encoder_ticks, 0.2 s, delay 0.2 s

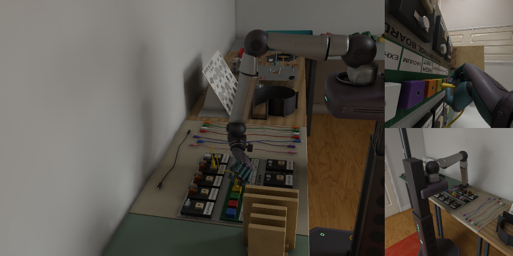R joints -2 85 5 82 -109 -59 -39, 461 232 49, 36 63 -69, -81 58 11, 2, tips 17 34 106, 18 57 109, 6 44 64, -10 42 57, -22 41 52. Torso joints 866. Base. Camera 279 1360 885, 25 -85 -46, -97 -25 -6
2027,3014,2105,2986,806,1373,1600,2,17,34,106,18,57,109,6,44,64,-10,42,57,-22,41,52,866,0,0,2048

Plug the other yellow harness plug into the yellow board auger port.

2028,3015,2104,2986,804,1373,1600,0,19,45,101,21,45,102,6,44,63,-10,43,56,-21,41,51,865,0,0,2048
